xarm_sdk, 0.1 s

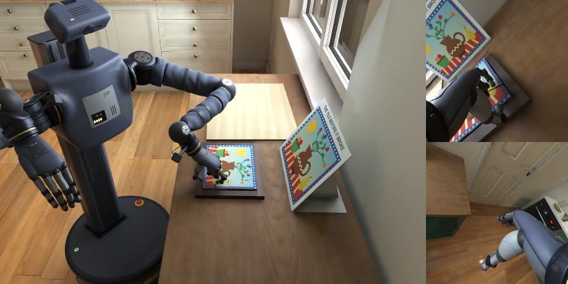R 420 -320 313, 0 0 -100, 100 0 0, 96, tips 15 -12 123, 21 106 124, 4 106 125, -13 107 122, -28 104 102. L 484 137 25, 0 -2 -100, -89 -46 1, 29, tips 16 -16 107, 16 -76 108, 7 -45 62, -10 -42 56, -22 -41 51. Base. Camera 1071 -532 891, -51 60 -61, 77 64 -1
right.set_servo_cartesian([420.1, -320.5, 312.8, -180.0, 0.0, 90.0])
right.set_gripper_position(850)
right.move_thumb(15.0, -12.0, 123.1)
right.move_index(21.1, 105.6, 124.2)
right.move_middle(4.0, 106.3, 125.3)
right.move_ring(-12.5, 106.7, 121.6)
right.move_little(-28.1, 104.4, 102.2)
left.set_servo_cartesian([483.6, 136.9, 25.4, 179.6, -0.9, -62.3])
left.set_gripper_position(256)
left.move_thumb(16.2, -16.4, 107.1)
left.move_index(16.5, -75.8, 107.8)
left.move_middle(6.5, -44.8, 62.4)
left.move_ring(-9.9, -42.4, 56.3)
left.move_little(-21.7, -41.5, 51.3)
base.move(0.0, 0.0, 0.0)

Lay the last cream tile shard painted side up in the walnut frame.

right.set_servo_cartesian([419.9, -320.3, 313.0, -180.0, 0.0, 90.0])
left.set_servo_cartesian([481.7, 144.1, 45.3, 179.6, -0.8, -63.3])
left.set_gripper_position(258)
left.move_thumb(15.9, -16.8, 107.1)
left.move_index(16.5, -76.8, 107.8)
left.move_middle(6.5, -43.8, 66.4)
left.move_ring(-9.9, -42.4, 59.3)
left.move_little(-21.1, -40.6, 52.0)
